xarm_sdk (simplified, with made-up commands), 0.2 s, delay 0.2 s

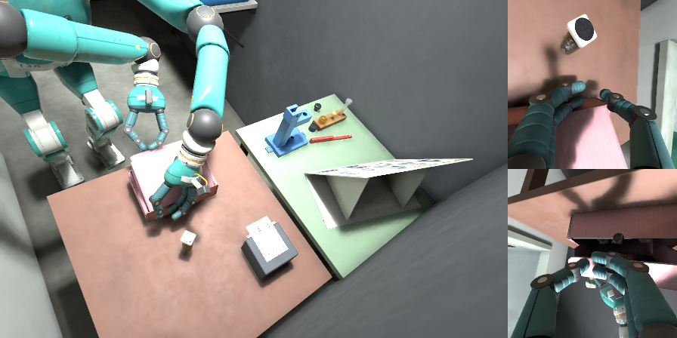R 556 65 104, 71 -45 -55, 43 89 -16, 2, tips 0 -12 143, 12 7 143, -12 7 143. L 720 13 67, 20 -54 -82, -19 -84 51, 21, tips 0 19 145, 12 -18 147, -12 -19 146. Base. Camera 966 -130 727, -27 50 -82, 65 72 23
right.set_servo_cartesian([556.2, 64.9, 104.4, -163.6, 55.2, 167.5])
right.set_gripper_position(15)
right.move_thumb(0.0, -12.4, 142.7)
right.move_index(11.5, 6.6, 142.5)
right.move_middle(-11.5, 7.3, 142.8)
left.set_servo_cartesian([720.0, 13.0, 66.6, 148.1, -16.0, -3.2])
left.set_gripper_position(139)
left.move_thumb(0.0, 19.4, 145.5)
left.move_index(11.5, -17.9, 146.6)
left.move_middle(-11.5, -18.6, 146.3)
base.move(0.0, 0.0, 0.0)

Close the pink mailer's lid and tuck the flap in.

right.set_servo_cartesian([570.9, 62.2, 105.6, -164.2, 55.8, 167.9])
right.set_gripper_position(176)
right.move_thumb(0.0, -19.2, 145.7)
right.move_index(11.5, 26.3, 148.5)
right.move_middle(-11.5, 22.5, 148.0)
left.set_servo_cartesian([712.4, 16.9, 73.7, 148.0, -15.4, -2.1])
left.set_gripper_position(122)
left.move_thumb(0.0, 19.2, 145.4)
left.move_index(11.5, -17.2, 146.4)
left.move_middle(-11.5, -13.2, 144.9)
base.move(0.0, -0.1, 0.0)
